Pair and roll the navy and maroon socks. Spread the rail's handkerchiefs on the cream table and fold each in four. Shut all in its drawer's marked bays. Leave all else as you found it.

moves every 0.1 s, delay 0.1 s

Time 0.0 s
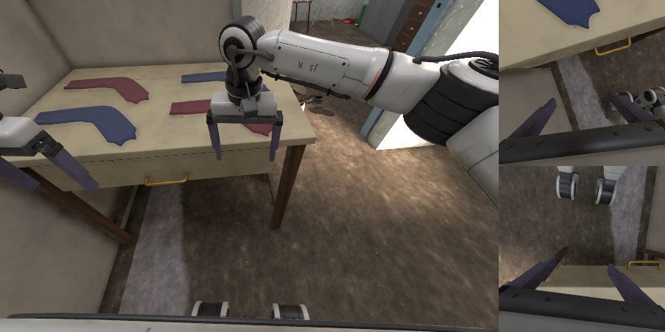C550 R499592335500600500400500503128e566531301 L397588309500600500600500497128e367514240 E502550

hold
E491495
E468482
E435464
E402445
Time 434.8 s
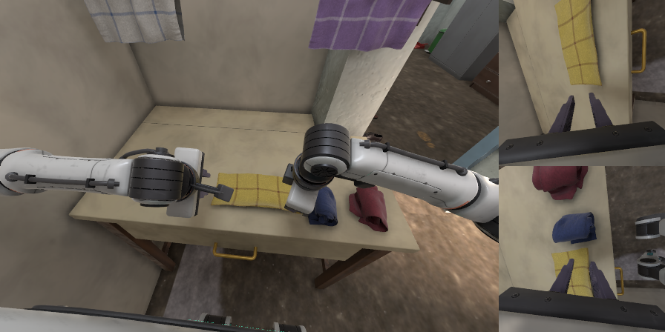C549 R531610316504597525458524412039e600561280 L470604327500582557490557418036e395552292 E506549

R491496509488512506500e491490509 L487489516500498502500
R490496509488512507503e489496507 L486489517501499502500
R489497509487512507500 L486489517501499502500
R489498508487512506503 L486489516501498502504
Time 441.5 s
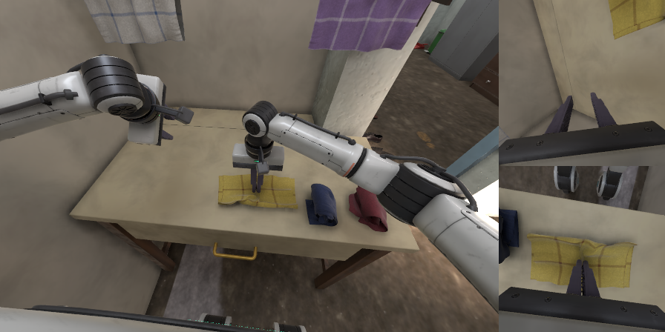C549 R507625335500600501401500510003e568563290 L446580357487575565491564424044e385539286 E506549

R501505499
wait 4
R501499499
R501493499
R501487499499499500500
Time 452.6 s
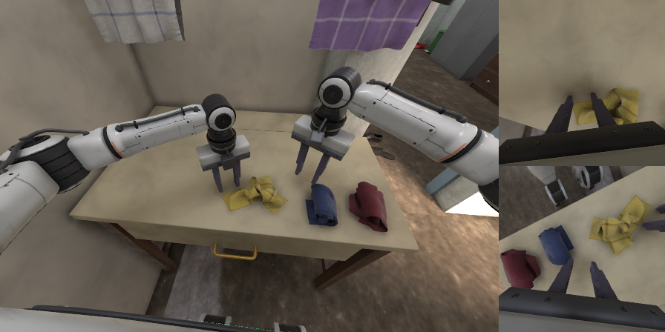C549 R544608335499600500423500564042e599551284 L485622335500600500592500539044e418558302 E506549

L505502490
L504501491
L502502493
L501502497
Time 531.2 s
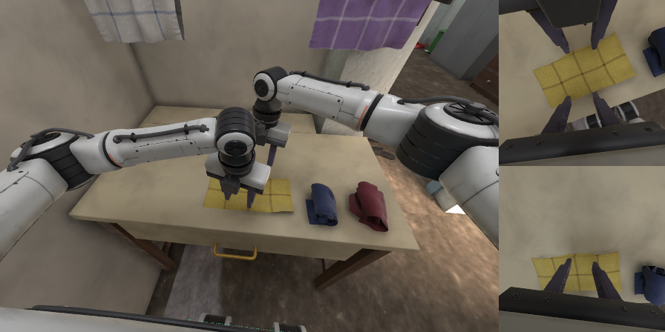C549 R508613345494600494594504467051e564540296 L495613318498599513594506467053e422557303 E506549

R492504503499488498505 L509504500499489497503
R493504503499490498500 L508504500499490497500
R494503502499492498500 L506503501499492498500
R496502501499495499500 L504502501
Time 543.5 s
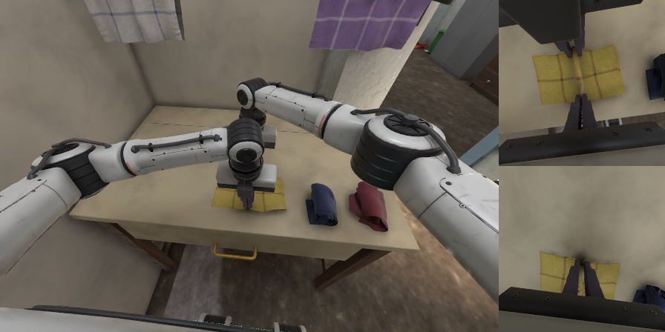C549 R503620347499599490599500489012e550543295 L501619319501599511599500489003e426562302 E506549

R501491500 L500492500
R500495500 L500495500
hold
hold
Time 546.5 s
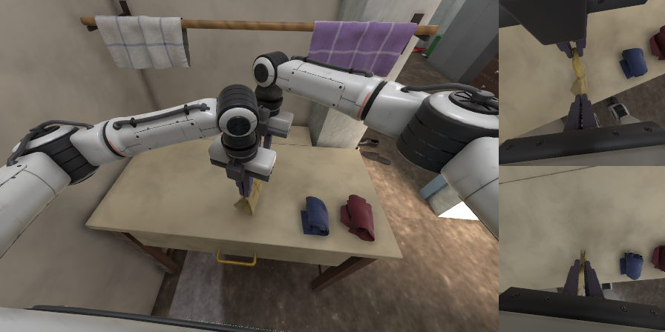C549 R510606345494599492592502460012e566537296 L499606319503599511591501459003e424554304 E506549

R516498496500517503500 L502497505503516502500
R517498495500517503500 L503498506503517501500
R516498495501517503500 L502499507502518502500
R516498495501518502500 L503499508502518502500
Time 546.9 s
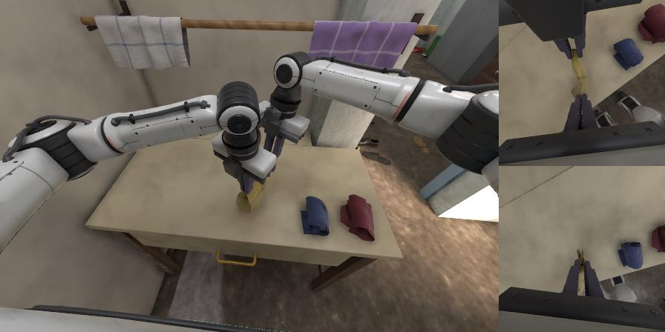C549 R517605343488599495578506438012e579536294 L500605322504599514578505438003e424552305 E506549

R517499495500518502500 L504499507503518501500
R516500496501517503500 L503499507503518501500
R514500496502517502500 L503499507503518501500
R513500495503518502500 L504500507504517501500e499493501
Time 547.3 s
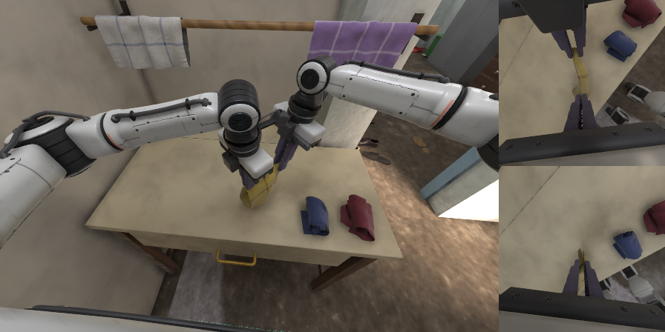C549 R524604341483599501558510419012e591536290 L502604325506599516558510419003e424551305 E506549

R514500494503518501500 L505500508504517501500
R514500494504517501500 L506500508504517501500
R512501494504516501500e519494489 L507501507504517501500
R511501492503516501500e517495490 L507501507505516501500
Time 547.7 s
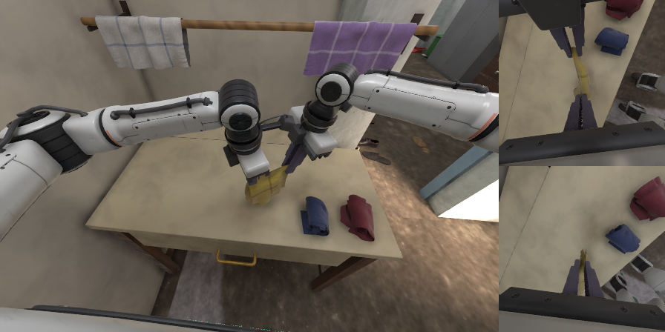C549 R530604339483598511534517407012e601536285 L504604328509598520534516407003e424549306 E506549

R510500492503515501500 L507500507504515501500
R509501493503514501500 L507500507504514501500
R509502493503514500500 L508501507504513501500
R508502492503513500500 L507502506503513500500
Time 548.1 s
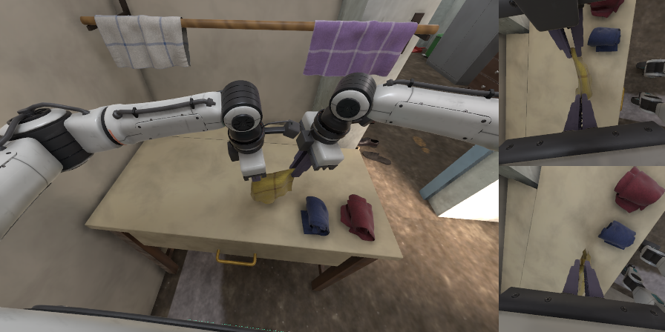C549 R535604335485597520512522403012e608534280 L507604331512596523511522403003e424548306 E506549

R507501493503511501500 L507501506503512500500
R506501494502510501500 L505501505503510501500
R505502495502508500500 L505501504502508500500
R503501497501505500500 L503501503501504500500
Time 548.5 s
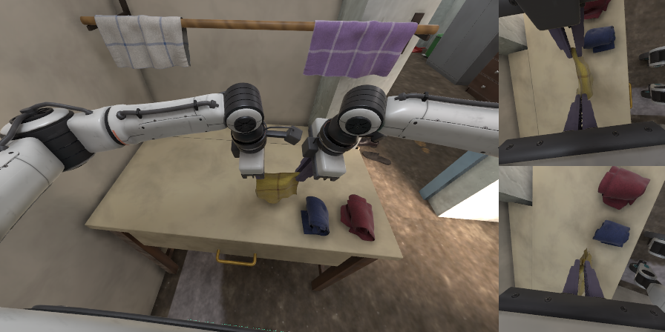C549 R538605332488595527494527404012e611535277 L510605334516595525493527404003e425548306 E506549

hold
hold
hold
hold
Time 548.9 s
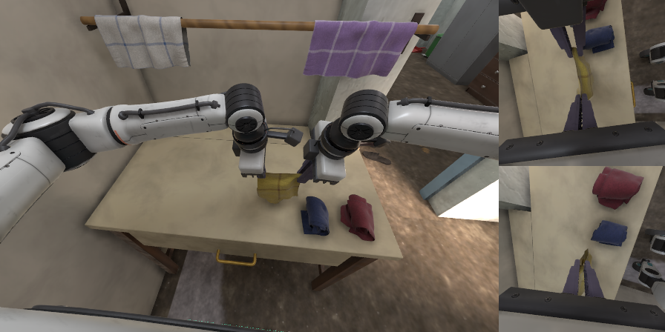C549 R539605331489595529489528404012e612535277 L511605335517595526489528404003e425548306 E506549

hold
L500500500500501500500
hold
hold
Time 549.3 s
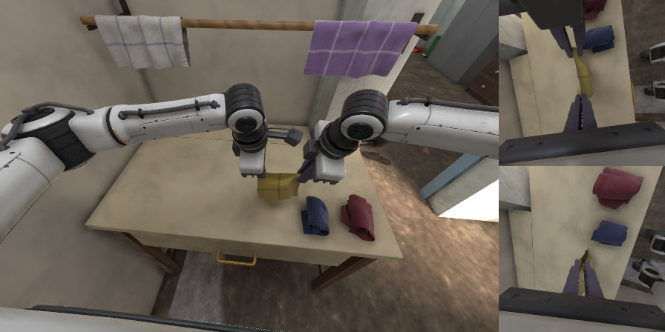C549 R539605332489595529489528404012e612535277 L511605335517595526489528405003e425548306 E506549

hold
R500507497501500500500 L500506497501500500500
R500513495503500500500 L499513495502500500500
R499516493504500500500 L499516493503500499500
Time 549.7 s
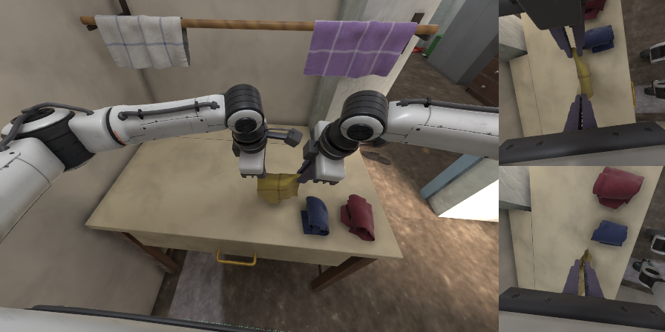C549 R538606331489595529489528405012e612536277 L511606334517595526489528405003e425548306 E506549

R498518491503500499500 L499518491503500499500
R499520489504500499500 L499519488504500499500
R499520488504500500500 L498520487505500500500
R499519485505500500500 L498519485505500500500
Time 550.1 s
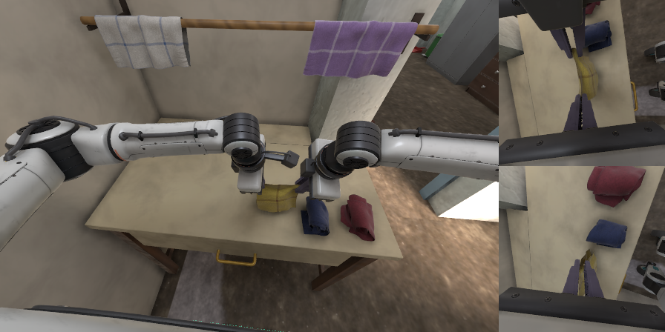C549 R538614327490593535490534406012e613540275 L510614330518593531489533406003e423553304 E506549

R498519482505500499500e503511496 L498519482505500499500
R497520480506500499500e501512497 L498519480506500499500
R498519479506500499500 L498519479506500500500
R499519478506500499500 L498519478506500500500
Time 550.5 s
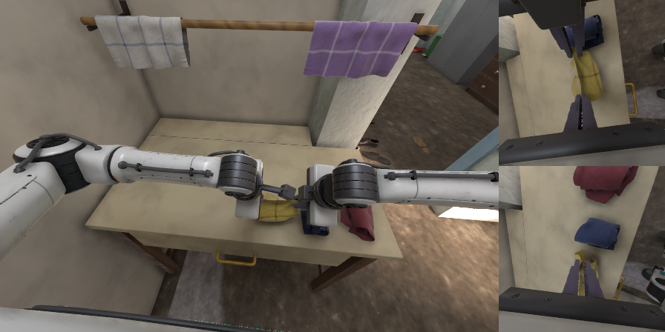C549 R537623320491590543490542410012e614546273 L509623323519590539490541409003e422559302 E506549

R498519478506500499500 L498518479507500499500
R497517479507500500500 L498517479507500499500e502515494
R497516479507500500500 L497516479506500500500e504514494
R498515479506500499500 L497515479506500500500e505515494
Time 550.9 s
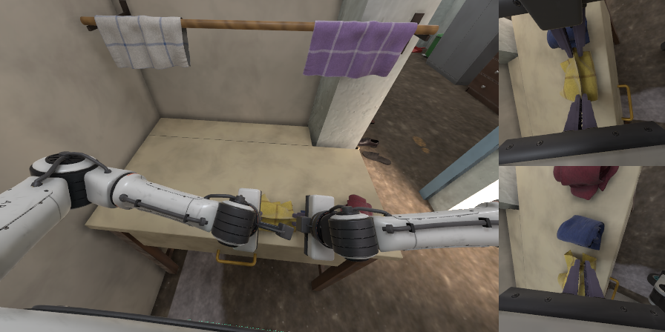C549 R536631310492585551490551414011e614554271 L508631313520586548490550414003e422566300 E506549

R498513480505500499500 L497513479506500500500
R498511481505500499500 L498510480505500499500
R498509482505500499500 L499509482504500499500
R498507484504500499500 L499508484503500500500
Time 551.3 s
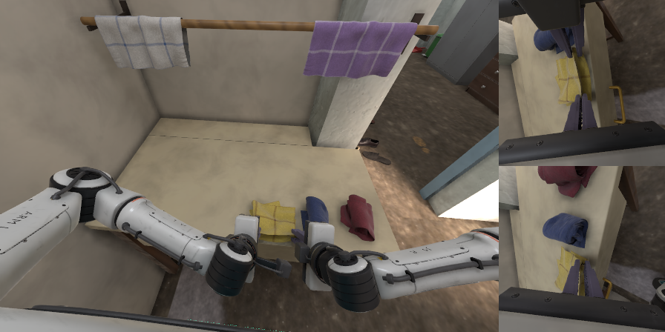C549 R535637301493581559491558419011e612563269 L507637304521581555491558419003e425573296 E506549

R499506487503500500500 L498506487503500500500
R500503492 L499503492
R500501497
hold
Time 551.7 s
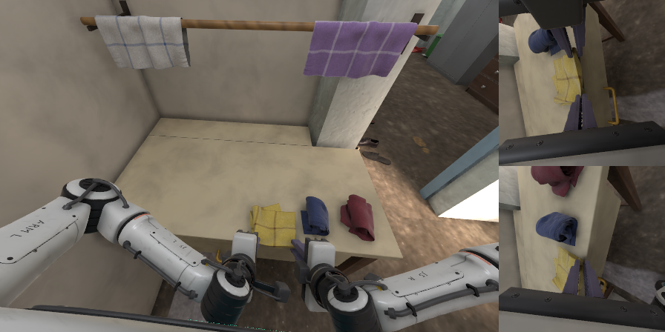C549 R534639296493578563491562422011e611569267 L507639299521578559491561422003e426577294 E506549

hold
R500499500500500500505 L500500500500500500506
R500499500500500500510 L499500499501500500517
R500499499500500499508
R500498498500500499513 L500499499500500501525
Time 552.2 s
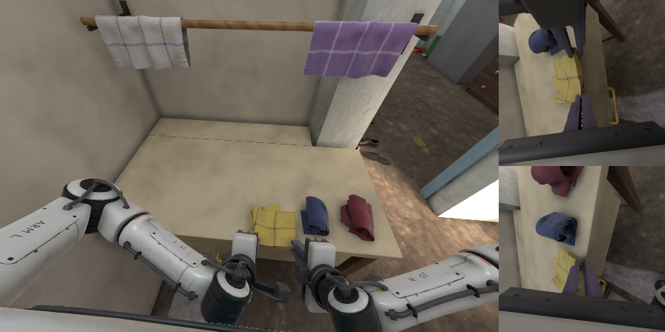C549 R534639295493578562491562422015e611569267 L506639298521578559491562422003e427578294 E506549

L500499499
R500499499 L500499499
hold
hold
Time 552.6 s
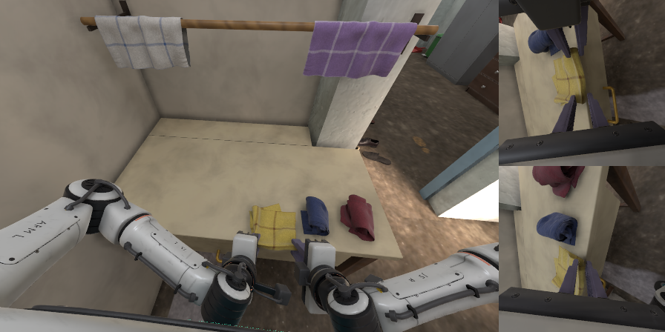C549 R534639295494578562491562422027e610569267 L506639298520578559491562422028e427578294 E506549

hold
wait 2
R500496499497500501500 L500496498498500500500
R501492498495500501500e504488504 L500492497497500500500
R501490497494499501500 L499490498496500500500
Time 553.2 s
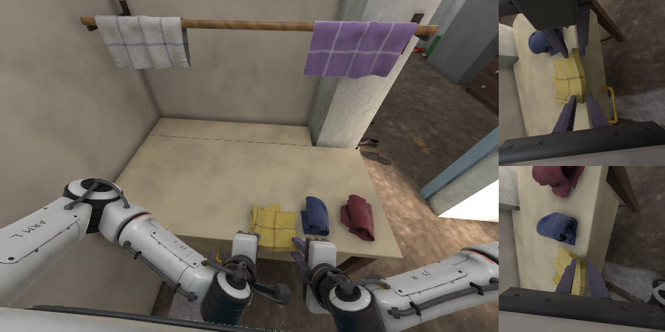C549 R534637294493580560491560420028e611568267 L506637297520579558491560421028e427578294 E506549

R500490497494499501503 L498490499495500500500
R500490498493500501500 L498489499494500500500
R500490498492500500504 L498490499494500501503
R500491499492497500500 L498491499495500501500
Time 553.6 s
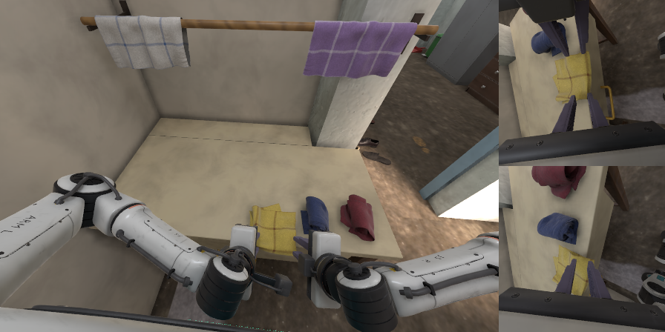C549 R535633293492584553491552415028e613562268 L506633297520583552491555417028e425575296 E506549

R499492500493493499500 L498491501497500500506
R500493504493490498500 L497491505
R500494508493487497505 L494492508501500499500e491490503
R500494512492486497500 L493492511
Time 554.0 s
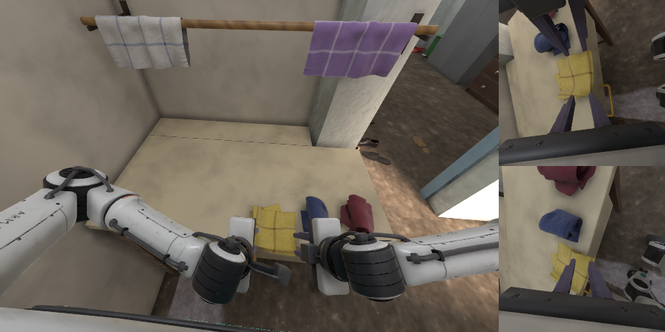C549 R535629294488591541502541409037e616554269 L504629298520585548490550414034e423572297 E506549

R500494516492485497503 L491492513501501499506
R500494518492485497500 L490493515
R499495519492485497503 L489493518501500499500
R499496518492484497500 L489494518501500499500
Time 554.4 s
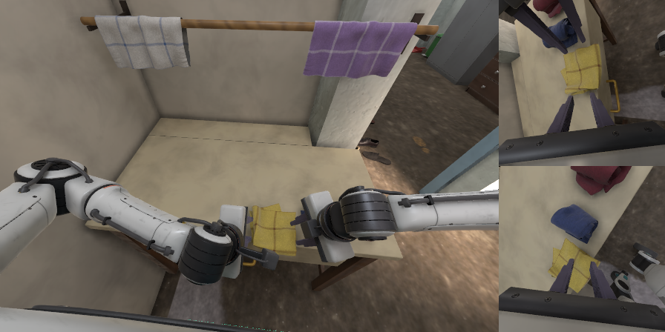C549 R535627301485595526525529408043e617544271 L500626304522584549490552415040e416567297 E506549

R500497517493484496500 L489494518501501499504
R499498514494483496500 L489494517502501499500
R499499512495483497500e488491511 L490495515502500499500
R500501510498483497500 L491496514502501498500
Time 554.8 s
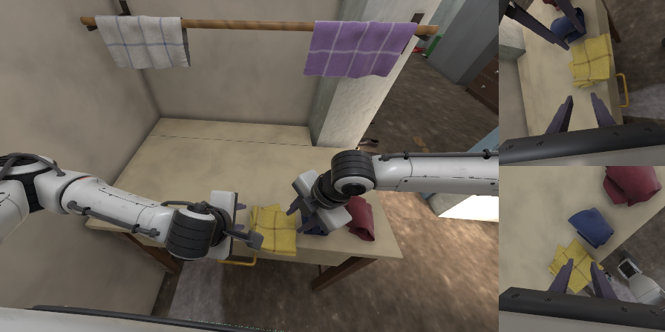C549 R534626308485598512549518415043e613539276 L495623311524583550490554416044e408562296 E506549

R500502510500482497500 L490496515503501498500
R499502509500482496500 L490496514504501499500
R499502509499482496500 L490496514503501499500
R499503509499483497500 L491496514503501498500
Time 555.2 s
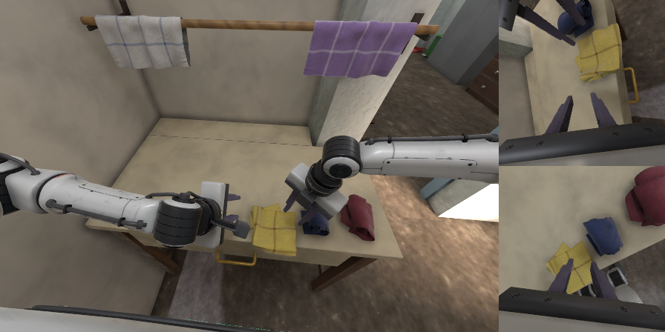C549 R534626313488599507571513431043e609537279 L491621318526580554490558419044e400559293 E506549

R500503509500483497500 L491496514503501498500
R500504508500484497500 L491497513503501499500
R499505507500484498500 L491497512503500499500
R499505506500485498500 L491497512503501498500
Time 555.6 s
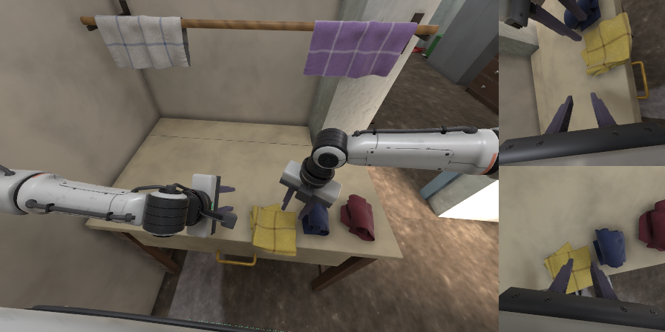C549 R534628317491600503587509451043e604537283 L487619324529577557491561421044e394557289 E506549

R499505506500486497500 L492497511503501498500
R499506505500486497500e490500506 L492498511
R500506504500487498500e491500505 L492499510502500499500
R500506503500489498500e493500504 L493499509502501499500
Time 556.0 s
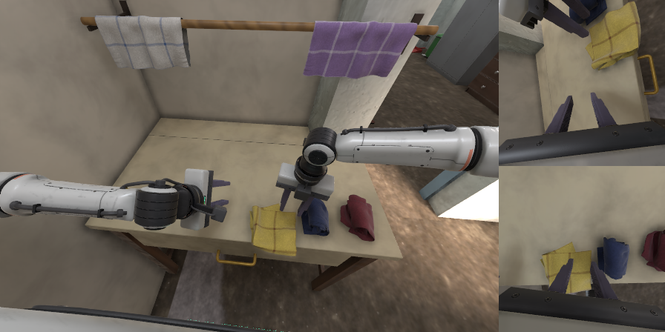C549 R533631319495600501596505471043e600539285 L484619329531574559491564424044e389555286 E506549

R499506503500490498500 L494500508502501499500
R498505503500490498500 L494499508502500499500
R499504502500492499500 L495499507502500499500
R500503501500495499500
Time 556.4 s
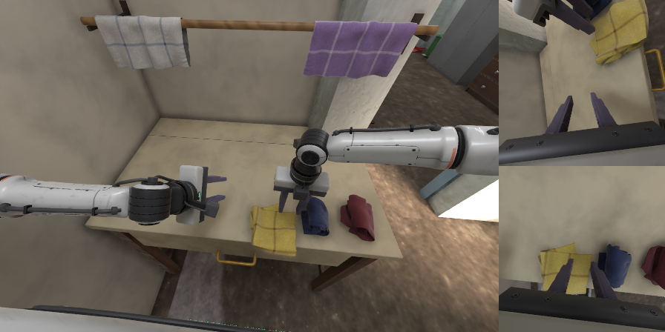C549 R533633320497600500599502487043e597539287 L481618332533572561492567426044e386554283 E506549

hold
R500500500500500500500
L500500500
R500500500
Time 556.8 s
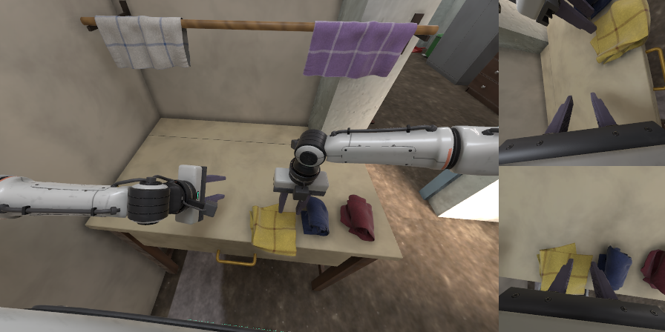C549 R533633320498600500599502490043e596539287 L481618333533572561492567426044e386554282 E506549

R500504500
R500509500
R500512500
R500513501500501500500
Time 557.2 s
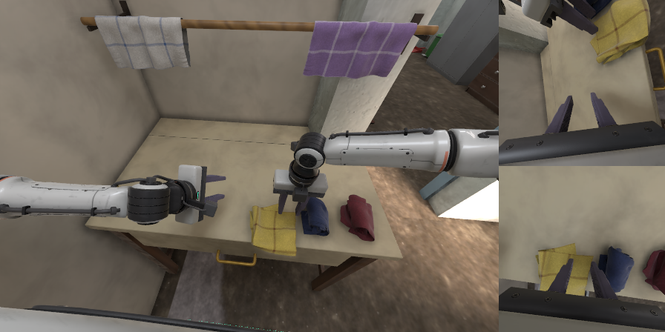C549 R533636320498600500599502489043e596540287 L481618333533572561492567426044e385554282 E506549

R500512501
R499510500
R500508500501500500500
R500506501
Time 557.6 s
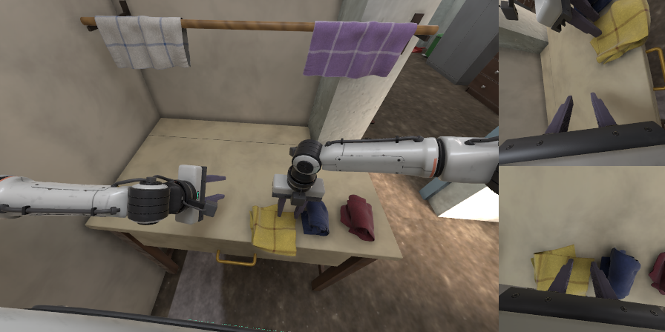C549 R533641320498600500599502489043e595544288 L481618333533572561492567426044e385554282 E506549

R500505500
R500504500
R500503500
R500503500
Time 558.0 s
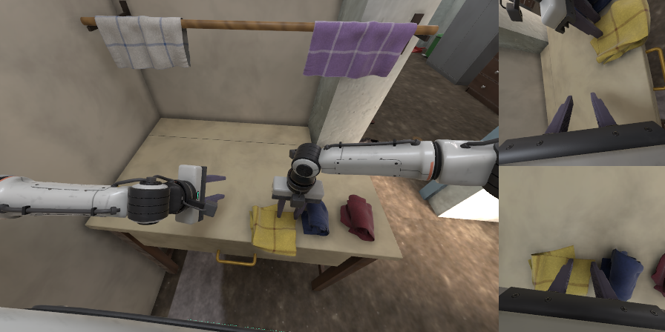C549 R533643321498600500599502489043e595545288 L481618333533572562492567426044e386554282 E506549

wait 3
R500503500500500500490
R500503500500500500490
R500503500500500500490
hold
hold
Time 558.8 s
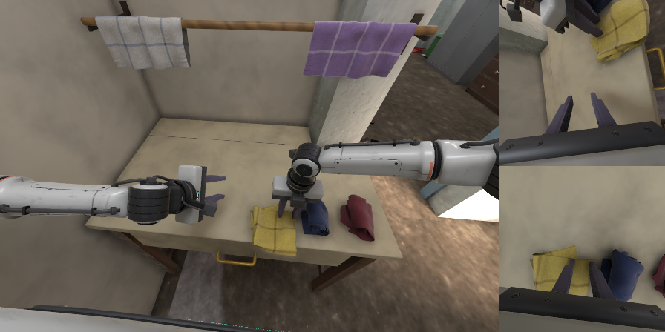C549 R532643321497600500599503489033e595545288 L481618333533572562492567426044e386554282 E506549

hold
R501503499500500499492
hold
hold
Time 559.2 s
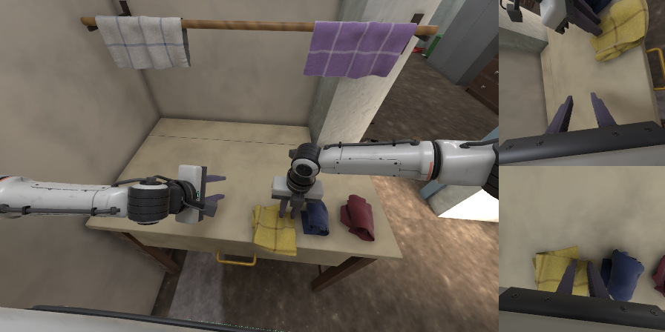C549 R532643321498600500599502489025e594545288 L481618333533572562492567426044e386554282 E506549

hold
R501503499500500500492
hold
hold
hold
